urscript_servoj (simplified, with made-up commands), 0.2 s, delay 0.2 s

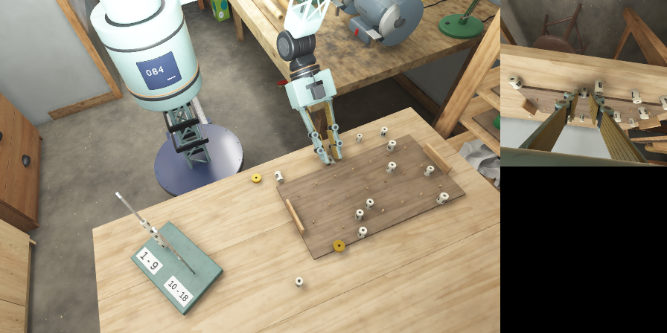R joints -49 66 130 -140 57 14, 615 398 31, 71 0 -70, 0 100 0, 28. Torso joints 240. Camera 1100 46 805, -57 12 -81, 36 93 -12
servoj([-0.8567, 1.1477, 2.2677, -2.4409, 0.9868, 0.2472])
rq_move(214)
set_torso([0.240])

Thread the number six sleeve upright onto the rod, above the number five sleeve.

servoj([-0.8559, 1.1485, 2.2677, -2.4439, 0.9861, 0.2484])
rq_move(255)
